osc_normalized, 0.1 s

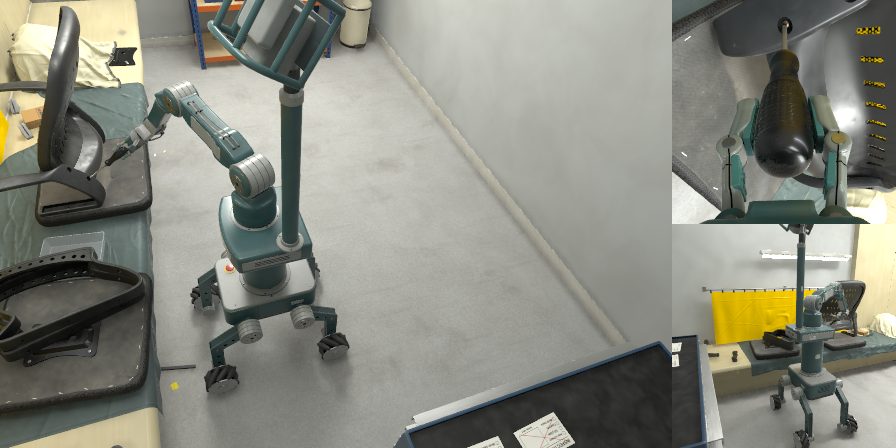R 457 -550 334, 80 -1 -60, 57 -27 77, 31. Base. Camera 192 1013 1569, -28 -59 -75, -94 33 9

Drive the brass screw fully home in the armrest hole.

[0.000, -0.009, 0.001, -0.271, 0.004, 0.206, 1.00, 0.000, 0.000, 0.000]
